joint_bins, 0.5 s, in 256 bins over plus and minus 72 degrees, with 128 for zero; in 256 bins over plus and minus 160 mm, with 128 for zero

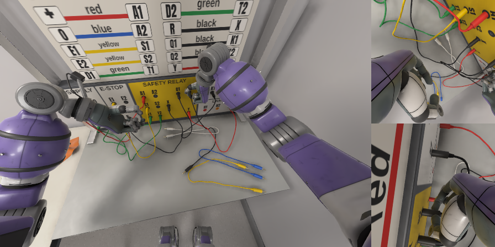R joints 73 17 -44 91 46 -100 153, 570 -14 1002, 34 71 -62, -4 -65 -76, 0, tips 13 36 105, 19 56 108, 6 45 63, -10 43 56. L joints 32 37 3 123 88 -96 134, 397 130 1063, 12 -99 -7, -6 -7 100, 11, tips 17 -28 107, 17 -66 108, 7 -43 74, -10 -40 66. Torso joints 479. Base. Head 0 52. Camera 136 0 1363, 62 0 -79, 0 -100 0

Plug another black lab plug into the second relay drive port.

124 131 130 141 129 121 134 21 127 118 131 127 139 131 128 128 129 128 127 130 142 124 99 140 110 125 127 30 128 128 128 128 128 128 128 128 128 128 128 128 128 128 128 128 128 128
